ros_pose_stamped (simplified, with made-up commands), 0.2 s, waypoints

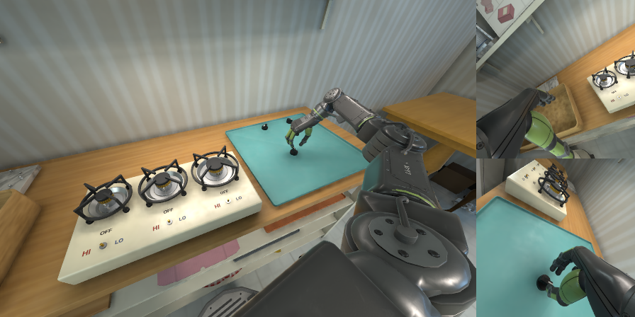R 439 -568 921, -1 0 -100, 48 87 0, 25, tips 15 27 124, 24 67 125, 7 67 125, -10 40 66, -22 39 60. L 303 387 1289, 0 0 -100, -100 0 0, 96, tips 15 12 123, 21 -106 124, 4 -106 125, -13 -107 122, -28 -104 102. Base. Head -32 43. Camera 91 -44 1362, 62 -38 -68, -52 -85 0
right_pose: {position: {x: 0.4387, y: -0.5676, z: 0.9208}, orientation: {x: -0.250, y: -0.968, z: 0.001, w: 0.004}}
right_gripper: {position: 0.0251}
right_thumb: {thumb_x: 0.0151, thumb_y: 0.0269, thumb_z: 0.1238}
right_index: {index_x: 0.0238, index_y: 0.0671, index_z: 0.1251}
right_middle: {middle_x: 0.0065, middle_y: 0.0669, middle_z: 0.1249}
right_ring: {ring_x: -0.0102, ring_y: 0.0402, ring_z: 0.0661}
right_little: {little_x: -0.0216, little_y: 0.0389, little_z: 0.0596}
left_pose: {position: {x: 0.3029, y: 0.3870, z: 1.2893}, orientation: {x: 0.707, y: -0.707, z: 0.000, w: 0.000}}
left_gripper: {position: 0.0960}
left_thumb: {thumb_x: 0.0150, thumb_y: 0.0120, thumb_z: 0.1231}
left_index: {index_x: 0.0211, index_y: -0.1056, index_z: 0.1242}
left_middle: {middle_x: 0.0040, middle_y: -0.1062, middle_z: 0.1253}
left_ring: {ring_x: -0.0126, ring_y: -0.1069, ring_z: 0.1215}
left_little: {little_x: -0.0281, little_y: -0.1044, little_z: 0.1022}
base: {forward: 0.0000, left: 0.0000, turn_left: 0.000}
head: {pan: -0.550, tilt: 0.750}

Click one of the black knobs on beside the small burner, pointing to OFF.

right_pose: {position: {x: 0.4394, y: -0.5675, z: 0.9025}, orientation: {x: -0.246, y: -0.969, z: 0.000, w: 0.004}}
right_gripper: {position: 0.0108}
right_thumb: {thumb_x: 0.0167, thumb_y: 0.0413, thumb_z: 0.1195}
right_index: {index_x: 0.0227, index_y: 0.0596, index_z: 0.1230}
right_middle: {middle_x: 0.0060, middle_y: 0.0600, middle_z: 0.1222}
right_ring: {ring_x: -0.0102, ring_y: 0.0402, ring_z: 0.0640}
right_little: {little_x: -0.0206, little_y: 0.0386, little_z: 0.0591}
left_pose: {position: {x: 0.3032, y: 0.3866, z: 1.2894}, orientation: {x: 0.707, y: -0.707, z: 0.000, w: 0.000}}
base: {forward: 0.0000, left: -0.0001, turn_left: 0.000}
